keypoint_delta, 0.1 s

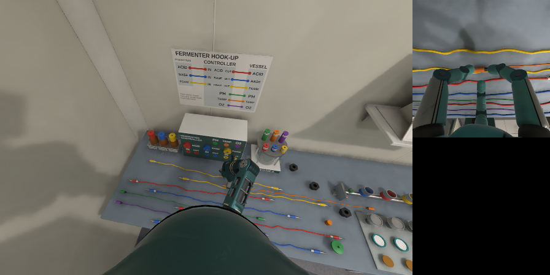R 122 812 338, 0 100 0, 75 0 -66, 31, tips 0 -24 152, 20 12 152, -20 12 152. Base. Camera 870, 0 79 61, 100 0 0

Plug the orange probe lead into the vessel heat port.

R500521495499500499501500501t500500500i500500500m500500500 B500500500
